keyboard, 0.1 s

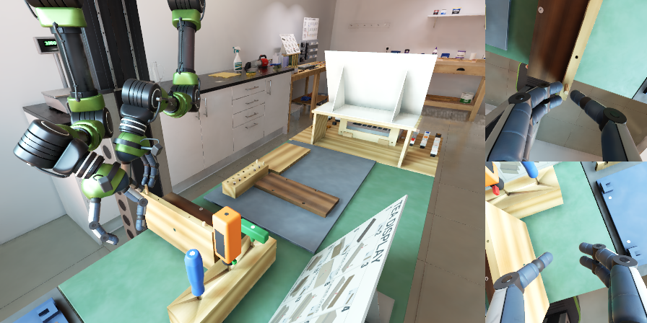R -261 390 427, 31 90 -32, -78 5 -62, 39, tips 0 -29 145, 12 28 146, -12 28 146. L -273 370 585, 4 100 2, -42 4 -91, 11, tips 0 15 145, 12 -14 147, -12 -13 146. Base. Camera 534, -1 46 89, 100 1 0

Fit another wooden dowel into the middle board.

L> d2 r3 w1 k2 j1 middle 0 -1 1
